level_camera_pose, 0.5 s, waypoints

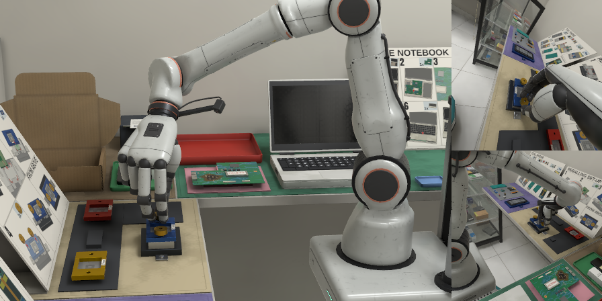R -131 591 1430, -1 100 -8, -26 -8 -96, 14, tips 14 48 176, 34 83 178, 9 84 176, -14 59 80, -31 59 73. Base. Camera 648, 0 31 95, 100 -1 0
R467648607499600492474492404014t500500500i500500500m500500500r500500500l500500500 B500500500

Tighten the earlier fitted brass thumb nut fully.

R468647607495600493442491419000t515528490i497488496m499489495r500501499l501500500
